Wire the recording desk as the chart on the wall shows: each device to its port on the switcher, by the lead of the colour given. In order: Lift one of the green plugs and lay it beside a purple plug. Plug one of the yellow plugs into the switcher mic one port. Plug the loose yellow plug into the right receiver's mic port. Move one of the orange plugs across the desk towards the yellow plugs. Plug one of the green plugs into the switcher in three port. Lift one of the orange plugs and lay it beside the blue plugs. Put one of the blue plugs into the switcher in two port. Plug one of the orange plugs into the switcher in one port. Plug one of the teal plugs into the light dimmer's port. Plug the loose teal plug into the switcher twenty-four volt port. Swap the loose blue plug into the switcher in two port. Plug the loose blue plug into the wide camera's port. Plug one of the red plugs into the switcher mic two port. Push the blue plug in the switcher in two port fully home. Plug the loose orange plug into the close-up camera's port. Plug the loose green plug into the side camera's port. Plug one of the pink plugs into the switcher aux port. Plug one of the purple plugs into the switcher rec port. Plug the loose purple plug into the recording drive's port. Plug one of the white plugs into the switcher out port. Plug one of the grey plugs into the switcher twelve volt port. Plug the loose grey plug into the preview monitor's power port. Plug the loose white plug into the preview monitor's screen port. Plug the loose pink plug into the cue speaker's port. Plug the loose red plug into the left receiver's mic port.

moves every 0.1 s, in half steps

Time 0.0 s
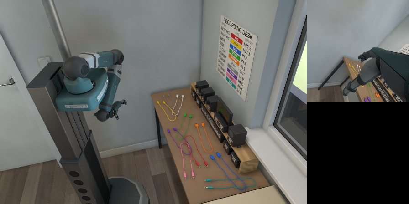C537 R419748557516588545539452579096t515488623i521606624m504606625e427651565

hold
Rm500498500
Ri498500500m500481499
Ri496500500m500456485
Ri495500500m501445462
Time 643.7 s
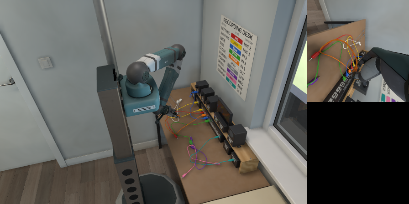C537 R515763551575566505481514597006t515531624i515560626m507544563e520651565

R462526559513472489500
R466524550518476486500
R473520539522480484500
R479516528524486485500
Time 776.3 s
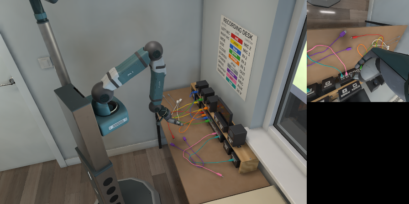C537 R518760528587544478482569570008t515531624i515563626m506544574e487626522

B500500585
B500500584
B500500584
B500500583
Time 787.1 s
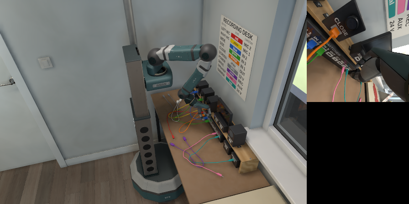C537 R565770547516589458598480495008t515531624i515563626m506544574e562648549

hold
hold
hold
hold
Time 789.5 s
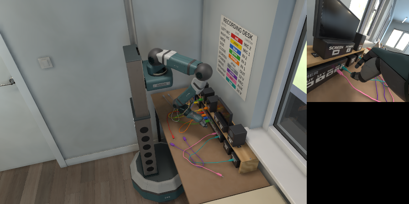C537 R561778536554584492542465416008t515531624i515563626m506544574e554669532

R508510490520518476500
R510512490520518476500
R512512490522516474500
R512512490522516474500
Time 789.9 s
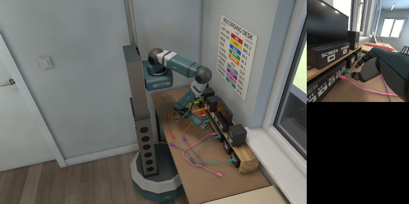C537 R564780535568573497525473407008t515531624i515563626m506544574e553674532

R514514491522514474500
R520520492520512476500
R528526494519508480500
R529528498511502488500
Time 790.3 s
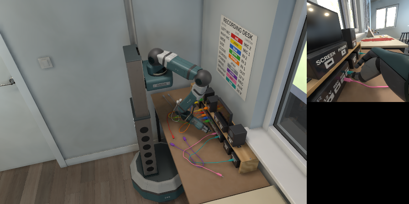C537 R569784533579561501514484402008t515531624i515563626m506544574e554680534

R524524501505498495500
R514514503500498500500
hold
hold
R500500500500500500500
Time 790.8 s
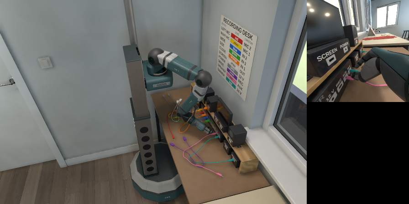C537 R572787534579561503515484402008t515531624i515563626m506544574e555682535

hold
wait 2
R503514503500498500500
R509530504
R511536506498496500500
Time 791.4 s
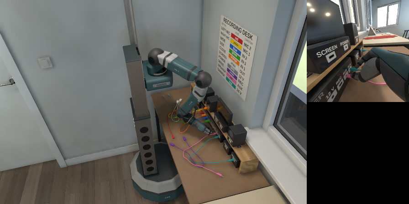C537 R573790534579561503516484403008t515531624i515563626m506544574e555685536

R511532504498496500500
R512522503
R512514503500498502500
R512510501500498502500
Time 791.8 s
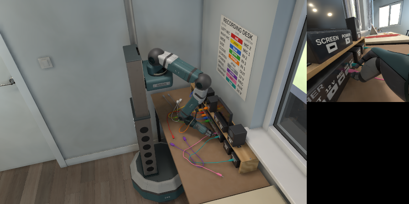C537 R575795535579561505519483403008t515530624i515563626m506544574e555689538

R510508500500498500500
R506504501
R502502500
hold
Rt500505500i500495500
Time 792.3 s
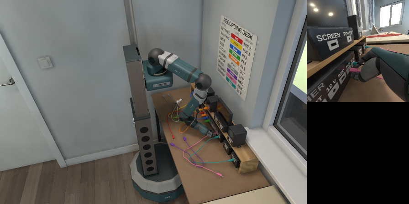C537 R577796535579561505520483403008t515530624i515563626m506544574e555690539

hold
Rt500505500i501494500
Rt500503499i500496499
Rt501510497i502490497m500500498
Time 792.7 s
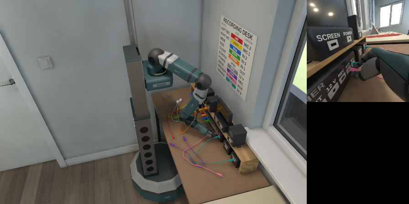C537 R576796535579561505520483403004t515533625i516559626m506544574e555690539

Rt502517494i503484493m500500497
Rt502519493i503482492m500500497
Ri503482493m500500497
Rm500500497
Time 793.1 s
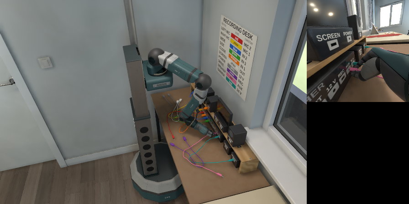C537 R577796535579561505520483403000t516535624i516557625m506544571e555690539

Rm500500497
Rm500500497
hold
Rm500500497
Rt502524490i504475488m500500497
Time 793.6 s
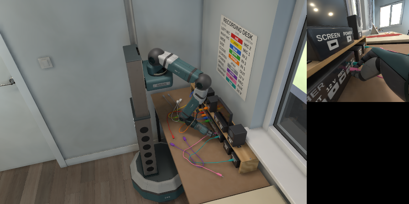C537 R576796535579561505520483403000t516536624i516558625m507544566e555690539

R498500502t503526489i505473487m500500497
R500500502507502497500t503527489m500500497
R505500505517506489500m500501498
R509500504522508482500
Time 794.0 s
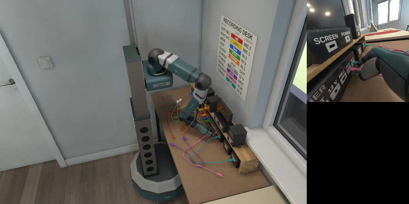C537 R577796536582556507516490402000t515537624i516558625m507545563e555690539

R513502505525510481500
R518502504527510481500
R522502505526508483500
R522502505519506486500
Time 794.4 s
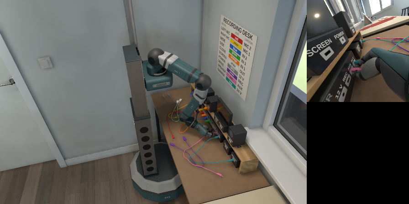C537 R578796537589544510508507401000t512539623i515560626m507545563e556692541

R516500503510502492500t506525489i506470486
R510500500496498501500
R507500497483492511500
R501500496474490517500
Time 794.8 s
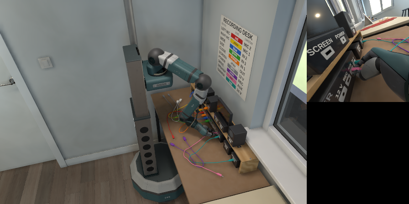C537 R578796537587548510510502401000t512540623i515560626m507545563e556692541

R497498493471488518500
R497498495474488517500
R498498498476488515500
R500500498483492513500
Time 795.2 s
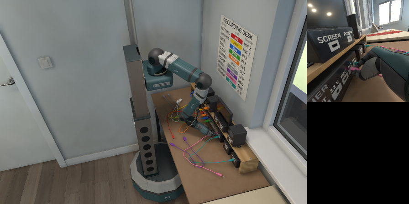C537 R578796536580559507519485403000t515538624i516559626m507545563e556690540

R498500498490496506500
R498500498
hold
hold
hold
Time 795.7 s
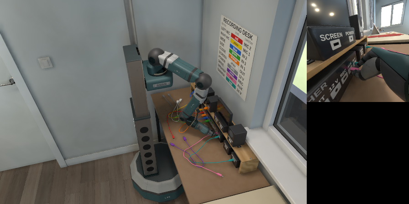C537 R578796536579561506521483404000t516538624i516558626m507545563e556690540

Rt501514495i503485494
Rt500501500i500500501
Rt500498500i499502500
Rt500496500i499504500
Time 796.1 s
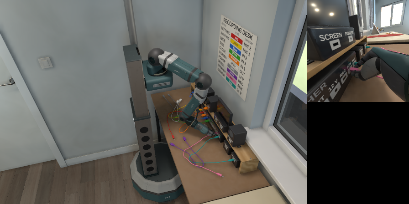C537 R578796536579561506521483404003t516535624i516560626m507545563e556690540

Rt500496499i499504499
R500500500
hold
Rt500499501m500500503
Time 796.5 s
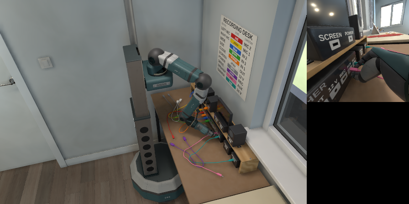C537 R578796536579561506520483404008t516532623i515564626m507545563e556690540

R494494499m500499506
R486482497500504500500i500499500m500499504
R476476487500508500500m500499506
R465478474500512500500m499501504
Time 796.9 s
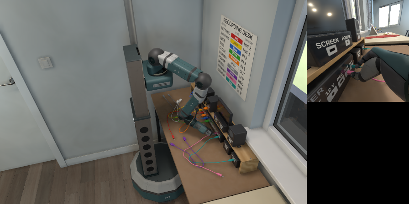C537 R574792534579561503517483403008t515531625i515563626m507544569e555687538

R469486475500512500500
R483494486m500500502
Rm500500502
R500500500
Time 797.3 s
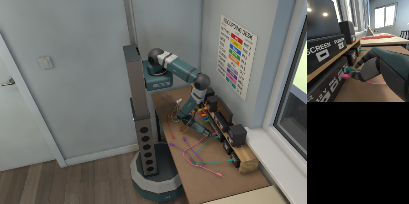C537 R571791531579561500513483402008t515531625i515563626m506544572e552686534

Rm500500502
hold
Rm500499501
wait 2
R492494498497498512500t500495500i500505500
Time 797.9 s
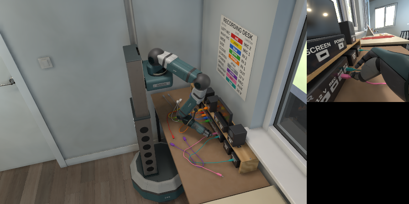C537 R571791531579561500513483402007t515531625i515563626m506544574e552686534

R484486497495496523500
R481482494495492532500
R479482493494490536500
R479482493496488538500t500499500
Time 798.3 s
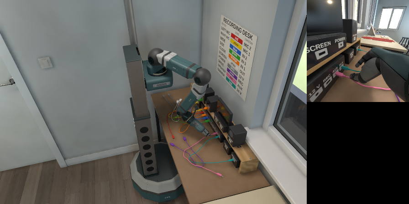C537 R566788530562578501523483404014t515526625i515567626m506544574e552676531

R479480493496488536500
R477482491498486536500
R477486491498486536500
R479488491499484534500
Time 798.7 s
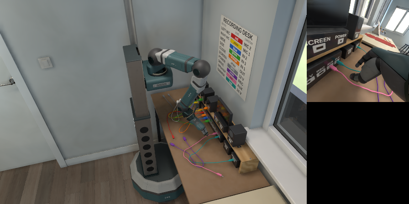C537 R560785528540592505536489407015t515526625i515568626m506544574e550661528

R479490493501482533500
R479490493501482533500
R477492491503480533500
R477494491503480531500
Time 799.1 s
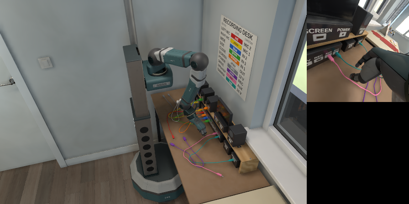C537 R555784527516598510550500413015t515526625i515568626m506544574e546649527

R477496491505480532500
R477496491506478530500
R477498491508476530500
R477500491508476528500
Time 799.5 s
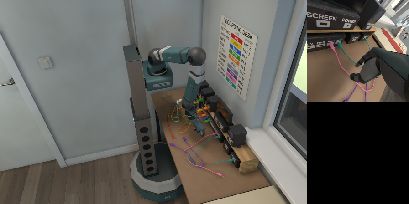C537 R549783525492599515562516423015t515526625i515568626m506544574e543641526

R477500491508474528500
R477500493511474527500
R477500491513474525500
R475500491513474525500
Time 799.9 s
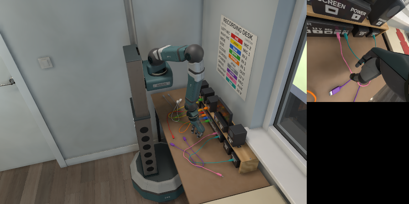C537 R543784524470594519570535438015t515526625i515568626m506544574e539636526

R475500491513472523500
R475500493516472522500
R475502493516472520500
R475502491519472518500
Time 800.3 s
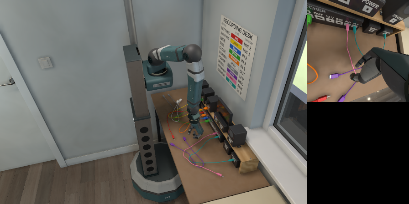C537 R537783522452585521575552458015t515526625i515568626m506544574e537635524

R475502491519472518500
R475502493519472516500
R475502494521472515500
R473500492522472513500
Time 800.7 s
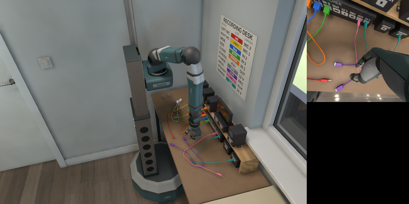C537 R531783521439576521574565482015t515526625i515568626m506544574e534637521

R473500492524472511500
R475502493525472509500
R475502493525474507500
R475502495527474508500
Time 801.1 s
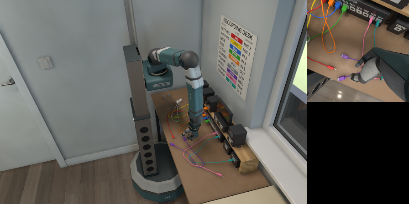C537 R525783519430568521571570509015t515526625i515568626m506544574e532641518

R473502494527474506500
R473502492528474504500
R475500494528476502500
R475500495529478500500
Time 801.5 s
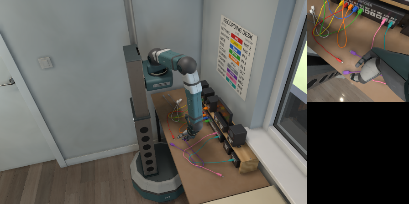C537 R519783518425562521565567536015t515526625i515568626m506544574e529647514

R475500495529478498500
R473502494531478497500
R473502494532480495500
R473500492532482495500
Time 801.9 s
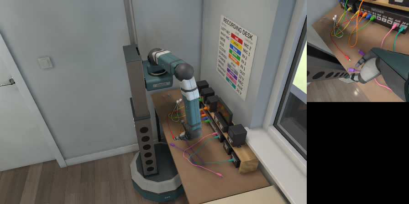C537 R512784516423560523560553560015t515526625i515568626m506544574e525654511

R475500493530482492500
R475500493531484490500
R475500495533484489500
R473500494534486487500
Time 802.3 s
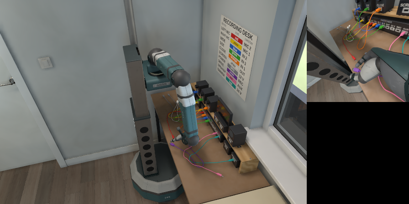C537 R507783515425560528555532577015t515526625i515568626m506544574e520662508

R473500492532488486500
R473500492532490484500
R473500492530492484500
R479500493526494485500
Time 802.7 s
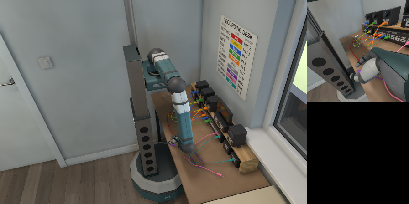C537 R501783513431561537552507585015t515526625i515568626m506544574e513671505

R486500497519496490500
R494502499
R500500500502500498500
hold
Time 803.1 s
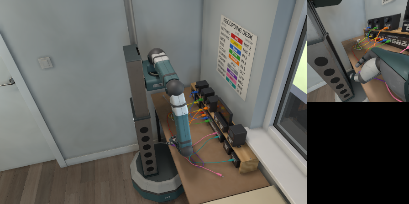C537 R500783513432562540551500586015t515526625i515568626m506544574e511675505

hold
hold
R500500500500500500500
B505500501
B517500502
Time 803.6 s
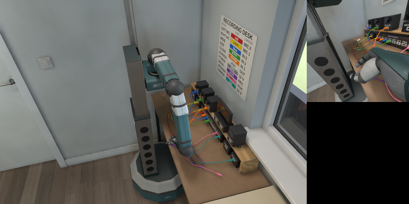C537 R500783513432562540551500586015t515526625i515568626m506544574e512675505

B531500504
B539500505
B537500505
B524500503
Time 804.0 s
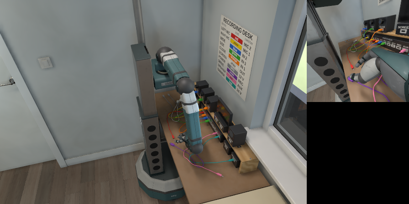C537 R516783516432561539550500587015t515526625i515568626m506544574e527675509

hold
hold
hold
hold
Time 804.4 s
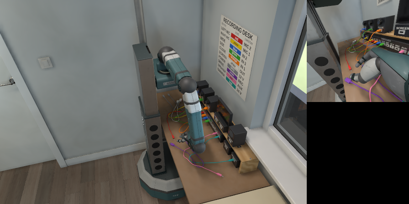C537 R517783516432562539550500587015t515526625i515568626m506544574e529675509

hold
hold
hold
hold
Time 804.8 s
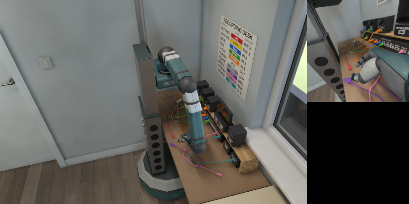C537 R517783516432562539550500587015t515526625i515568626m506544574e529675509

hold
R501516502
R501532502
R503542503500498500500
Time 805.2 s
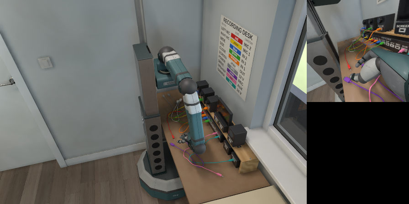C537 R517787517431561539550500587015t515526625i515568626m506544574e529679510

R502544500
R500538500
R500526502
R500512502
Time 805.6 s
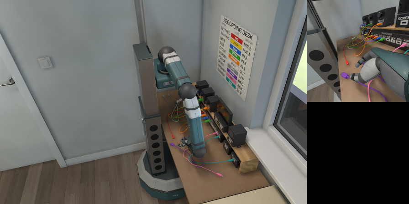C537 R518794517431561539549500587015t515526625i515568626m506544574e529687511

R500504500
hold
R500500500
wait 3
R482508508500506500500t500502500i500498500
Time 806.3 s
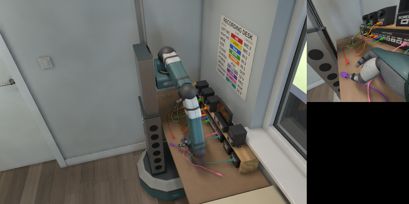C537 R518795517431562539549500587015t515526625i515568626m506544574e529687511

R465518517500512500500
R456522521500514500500
R459520519500514500500
R465520517500512500500
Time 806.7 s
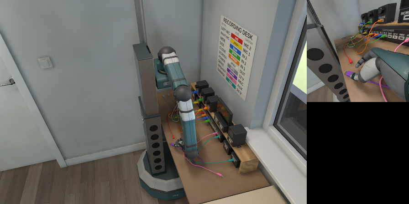C537 R510799521435561545557500582012t515528625i515566626m506543574e521689510

R472522514500510500500
R484522509
R495520505
R500512500
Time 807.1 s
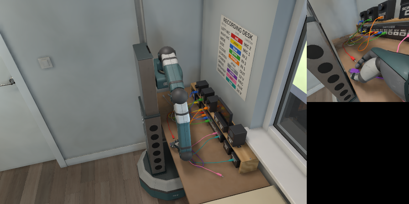C537 R506803523438561548561500579012t516528625i515566626m506543574e517694510

hold
R500504500498500500500
Rt499505500i500494500
hold
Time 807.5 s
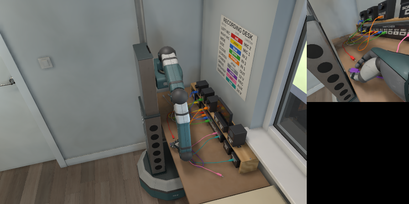C537 R506804523438562548561500579011t516529625i516566626m506543574e517694510

Rt499505500i500493500
Rt499505500i500491499
Rt498505500i500491499
Rt499504498i500491497
